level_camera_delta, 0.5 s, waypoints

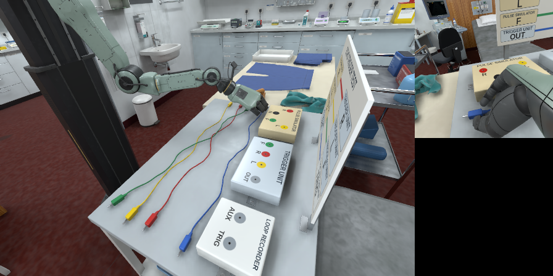R 208 406 761, 54 74 40, 59 0 -81, 11, tips 20 35 149, 21 78 150, 8 52 90, -13 49 80. Base. Camera 433, -5 59 80, 100 8 0

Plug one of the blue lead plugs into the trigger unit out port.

R505513509500482500501t500500499i500501501m500500501r500500499
